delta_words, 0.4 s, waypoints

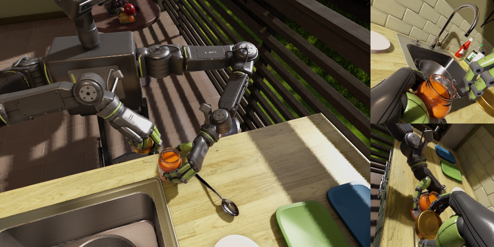R -126 561 449, -1 100 0, 97 1 -25, 52, tips 15 12 124, 24 80 125, 6 80 125, -10 43 56, -22 42 51. L -59 632 425, -92 37 -12, -13 0 99, 59, tips 15 -9 124, 20 -82 126, 4 -84 125, -13 -86 121, -28 -81 109. Camera 706, 0 73 69, 100 1 0

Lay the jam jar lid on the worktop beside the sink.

R right 38 down 36 away 10 cw 12 close 15t504544486i498476495m499477493r500500500l501499501 L right 165 up 1 near 13 ccw 25 close 15t503457490i501524496m500513497r500506500l500502500
